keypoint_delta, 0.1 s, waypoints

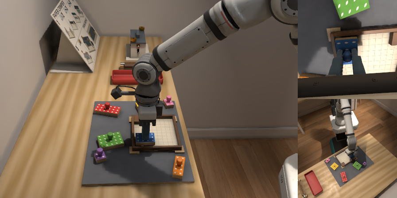R 12 582 681, 0 100 0, -7 0 100, 16. Camera 639, 2 55 83, 100 -4 0

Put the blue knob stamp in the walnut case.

R498511497498500516500500484
